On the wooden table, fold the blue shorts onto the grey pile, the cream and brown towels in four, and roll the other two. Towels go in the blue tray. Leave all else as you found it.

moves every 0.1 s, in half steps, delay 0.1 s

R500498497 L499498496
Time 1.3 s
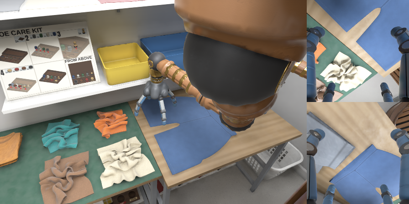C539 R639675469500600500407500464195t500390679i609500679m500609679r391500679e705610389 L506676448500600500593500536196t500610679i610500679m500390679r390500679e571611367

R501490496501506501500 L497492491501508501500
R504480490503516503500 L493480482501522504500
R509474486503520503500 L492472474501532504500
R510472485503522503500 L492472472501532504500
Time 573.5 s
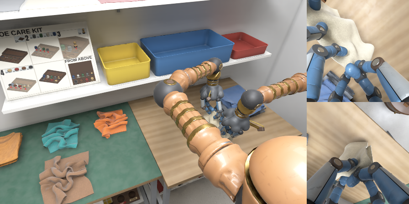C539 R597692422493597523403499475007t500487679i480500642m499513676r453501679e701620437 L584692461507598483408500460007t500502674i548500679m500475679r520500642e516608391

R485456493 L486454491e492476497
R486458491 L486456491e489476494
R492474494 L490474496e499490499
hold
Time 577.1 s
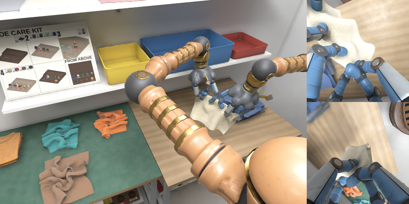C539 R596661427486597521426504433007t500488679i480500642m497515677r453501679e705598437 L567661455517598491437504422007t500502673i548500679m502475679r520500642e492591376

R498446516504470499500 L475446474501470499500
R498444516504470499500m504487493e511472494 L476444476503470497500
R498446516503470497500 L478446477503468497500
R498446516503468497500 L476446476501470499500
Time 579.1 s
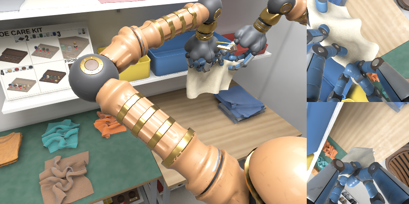C539 R589606450468593519526528408005t500497674i480500642m493521680r452500679e708579434 L551607436509593535541528413006t500501673i548500679m504475679r520500642e470561342

R496466513521496507500 L496468504521496507500e499490490
R496466510524500510500 L497468508523500509500e499492490
R497466508525500509500 L496468510523500509500e497508500
R497468508525500509500 L496468510524500510500e493526507
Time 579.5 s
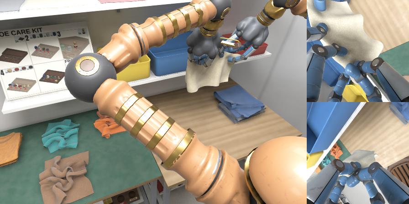C539 R587598454463588530530542415005t500497674i480500642m493521680r452500679e710576433 L550599438502588548544542421006t500501673i548500679m504475679r520500642e469559339

R496468510524500510500 L494470511525500509500e494518503
R496468513524500510500 L496470513524500507500
R497470508523500509500 L496472510521500507500
R499482501 L500482503514500506500
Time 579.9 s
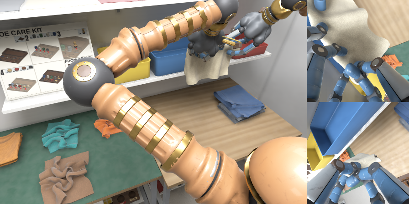C539 R586591457457578546527559424004t500497674i480500642m493521680r452500679e713574431 L548592441497578563541558430006t500500672i548500679m504475679r520500642e468562339

R500492500504502501500
hold
R500500497 L499500499
hold
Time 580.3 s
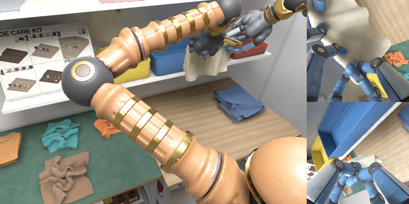C539 R586588458456574550525564427004t500497674i480500642m494521680r452500679e713574431 L548590442495574567539564434006t500500672i548500679m504475679r520500642e468561338

hold
R503498494
hold
hold
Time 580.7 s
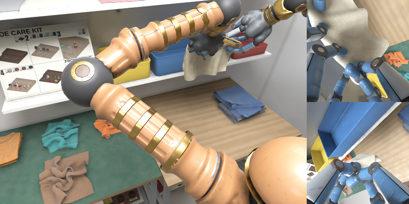C539 R586588458456574550525564427004t500497674i480500642m494521680r452500679e714574431 L548590442495574567539564434006t500500672i548500679m504475679r520500642e468561338

hold
hold
B506500500
B516500500
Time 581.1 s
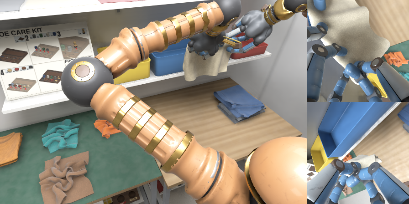C539 R586588458456574550525564427004t500497674i480500642m494521680r452500679e714574431 L548590442495574567539564434006t500500672i548500679m504475679r520500642e468561338

B526500500
B533500499
B537500499
B537500500
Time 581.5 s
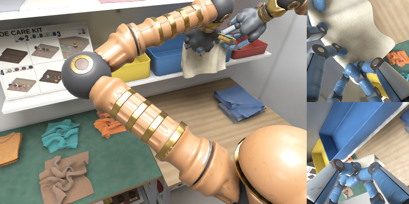C539 R582588467456574550525564427004t500497674i480500642m494521680r452500679e710574441 L544590452495574567539564434006t500500672i548500679m504475679r520500642e464562348

B534500500
R504494487501498501500 B529500499
B521500500
B511500500
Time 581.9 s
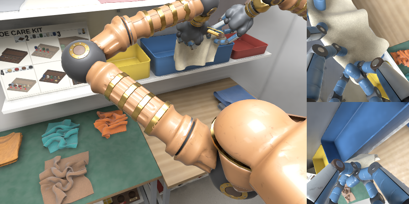C539 R577589482455574550525564427004t500497674i480500642m494521680r452500679e705574455 L539590467495574567539563433006t500500672i548500679m504475679r520500642e459561362

hold
hold
hold
hold
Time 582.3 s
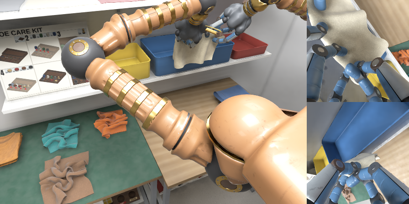C539 R576588484455574550525564428004t500497674i480500642m493521680r452500679e705574457 L538589469495574567539564434006t500500672i548500679m504475679r520500642e458561365

hold
hold
hold
hold
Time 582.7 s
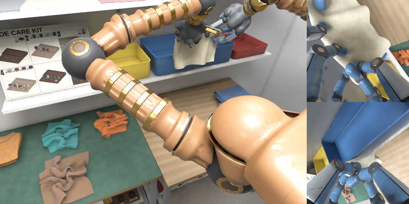C539 R576589485455574550525564428004t500497674i480500642m494521680r452500679e704575457 L538590469495574567539563433006t500500672i548500679m504475679r520500642e458561365

hold
hold
hold
L500500500
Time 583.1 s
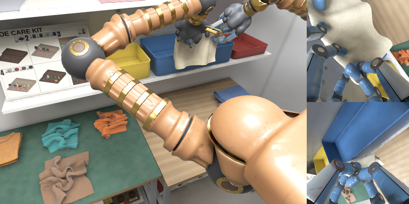C539 R576588484455574550525564428004t500497674i480500642m494521680r452500679e704575457 L538590469495574567539564434006t500500672i548500679m504475679r520500642e458561365

hold
hold
hold
hold
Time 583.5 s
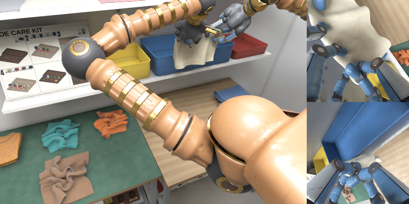C539 R576589485455574550525564428004t500497674i480500642m494521680r452500679e704575457 L538590469495574567539564433006t500500672i548500679m504475679r520500642e458561365

hold
hold
hold
hold
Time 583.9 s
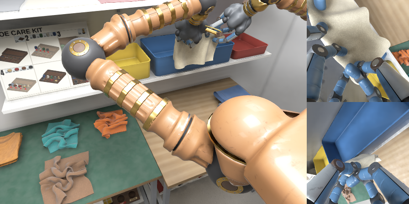C539 R576588485455574550525564428004t500497674i480500642m494521680r452500679e704575457 L538590469495574567539564434006t500500672i548500679m504475679r520500642e458561365

hold
hold
hold
hold
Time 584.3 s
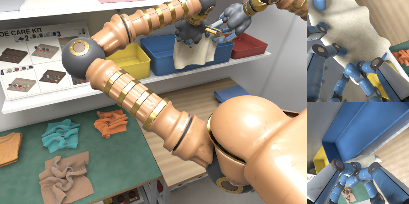C539 R576588485455574550525564428004t500497674i480500642m494521680r452500679e704575457 L538590469495574567539564434006t500500672i548500679m504475679r520500642e458561365

hold
hold
hold
hold
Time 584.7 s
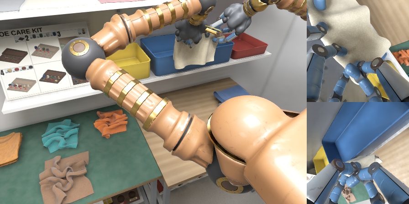C539 R576588485455574550525564428004t500497674i480500642m494521680r452500679e704575457 L538590469495574567539564434006t500500672i548500679m504475679r520500642e458561365

hold
hold
hold
hold
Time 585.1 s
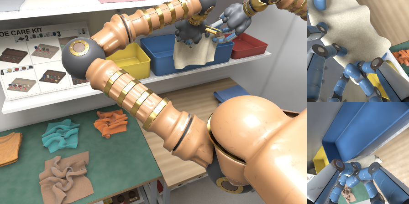C539 R576588485455574550525564428004t500497674i480500642m494521680r452500679e704575457 L538590469495574567539564434006t500500672i548500679m504475679r520500642e458561365

hold
hold
R496504513510500504500 L494504511510500504500
R490510527521500507500 L488510525521500507500
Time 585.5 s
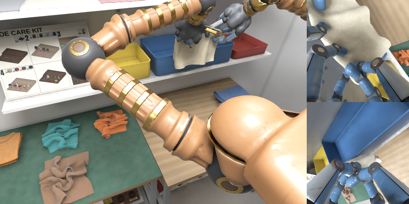C539 R576588485455574550525564428004t500497674i480500642m494521680r452500679e704575457 L538590469495574567539564434006t500500672i548500679m504475679r520500642e458561365

R488512531524500507500 L488512531524500507500
R488510531524500510500 L488510531524500507500
R487512530524500510500 L487512530525498509500e493520501
R488510528525500509500 L488512528525498509500
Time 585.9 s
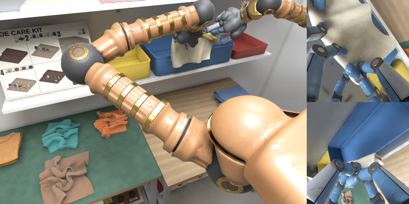C539 R573591492451562561521576439004t500497674i480500642m494521680r452500679e706580458 L535592477491562578535576445006t500500672i548500679m503475679r520500642e456566365

R488510528525500509500 L488510528525500509500
R488512531523500509500 L488512531523500509500
R485512534515500507500 L487514532516500504500e497528511
R485514537508500503500 L485514537507500502500e500520511
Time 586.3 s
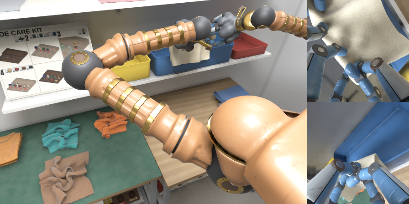C539 R570593500448548571516587453004t500498673i480500642m494521680r452500679e707587459 L532594484486546588530586459006t500500672i548500679m503474679r520500642e455571366

R487514538504500501500 L484514538504500501500e503520514
R487514538 L487514538
R485514539497500500500 L485512537496500499500
R485512539492500497500 L484510538492500497500
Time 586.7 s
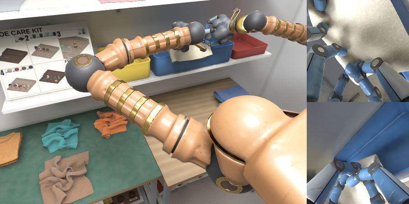C539 R567597509447544572515589456004t500498673i480500642m494521680r452500679e705592460 L529598494486543589529588462006t500499672i548500679m503474679r520500642e455575369

R487510538487500496500 L484512538490500496500e510504519
R484510538489500497500 L485512539490500496500e511502520
R483510542496500499500 L484508541e511508520
R484510546503500500500 L482508545501500499500e510518521
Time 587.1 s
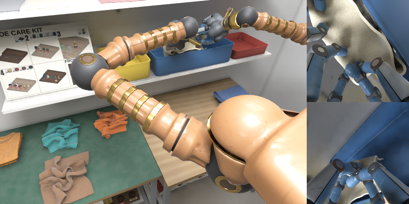C539 R563600519448552568517584449004t500498673i480500642m494521680r452500679e700591462 L525601503487550586531584455006t500500672i548500679m503474679r520500642e458575373

R482508548 L482508548504500501500e510524524
R482506548506500503500 L481508549506500503500e510520521
R482506548506500503500 L481508546
R482508548 L482508548
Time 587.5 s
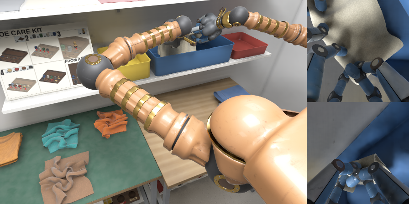C539 R559602530448550569517585450004t500498673i480500642m494521680r452500679e695593464 L521604515487549586531585456006t500500672i548500679m503474679r520500642e460578377

R482508548504500501500e472506508 L482508548504500501500
R482510545 L482510545e512518521
R487508535 L485510534501500499500
R490510524500500500500 L490508524499500499500
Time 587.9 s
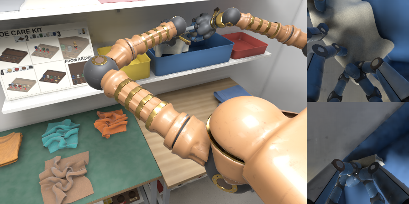C539 R555605542448549570516586452004t500498673i480500642m494521680r452500679e690594465 L517607526487548587530585458006t500500672i548500679m503474679r520500642e463582382

R494512520497500500500 L494510520499500499500
R494510517496502499500 L493510518499500499500
R496506510 L496506510499500499500
R499500501500500500500
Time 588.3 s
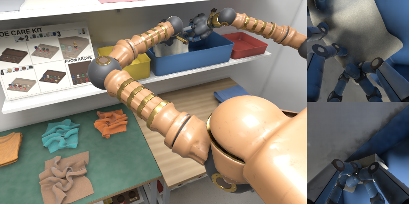C539 R553608547448551569517585450004t500498673i480500642m494521680r452500679e686595466 L515609532487549586531584456006t500500672i548500679m503474679r520500642e465584385

hold
hold
R500496497
hold
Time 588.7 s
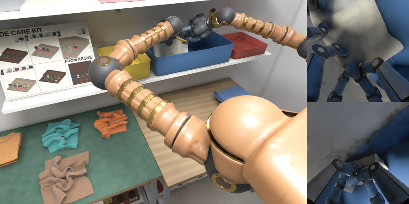C539 R553608548448551569517585450004t500498673i480500642m494521680r452500679e686595466 L515610532488550586531584456006t500500672i548500679m503474679r520500642e465584385

L499498499
L500498500
hold
hold
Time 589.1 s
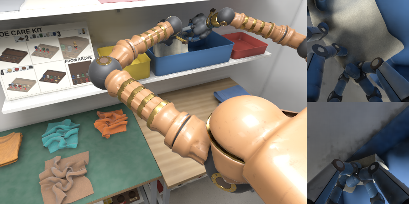C539 R552608548448551569517585450004t500498673i480500642m494521680r452500679e685595466 L514610533488550586531584456006t500500672i548500679m503474679r520500642e465584385

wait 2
R501500496 L500500497
R501508496496500499500 L500508494496500499500
R502516493492500497500 L503516492492500497500e506496506
R502520493492500497500 L503518492490500496500
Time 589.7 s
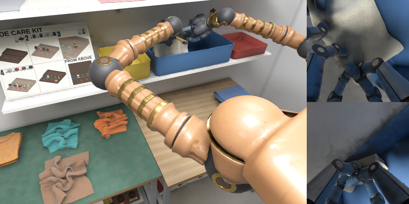C539 R553609548449552568517584448004t500498673i480500642m494521680r452500679e685595466 L515611532488551585532583455006t500500672i548500679m503474679r520500642e465584386

R502520493492500497500 L503518492490500496500
R502520493490500496500m506485492 L502520493490500496500
R503518494490500496500 L502520493489500497500
R503518494487500496500 L502520493489500497500
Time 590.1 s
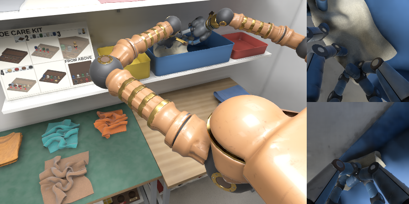C539 R553614547450558564520580443004t500498673i480500642m494522680r452500679e684595467 L515616531490557581534579449006t500500672i548500679m503474679r520500642e465584386

R502518493486500494500 L501518496487500496500
R501518496486500494500m506485493 L501516496486500494500
R501518496486500494500 L500516494486500494500e514496514
R501518496487500496500 L501518496486500494500
